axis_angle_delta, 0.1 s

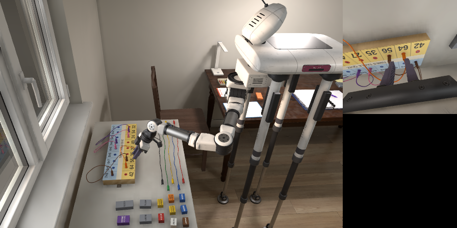R 821 165 876, 51 5 -86, -10 100 0, 26. Base. Camera 735 1275 1907, -8 -82 -56, -100 8 2

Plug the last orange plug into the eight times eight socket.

position: -2.5 -3.9 2.6; rotation: -0.16 0.78 0.60 18.2
base: 0.0 0.0 0.0
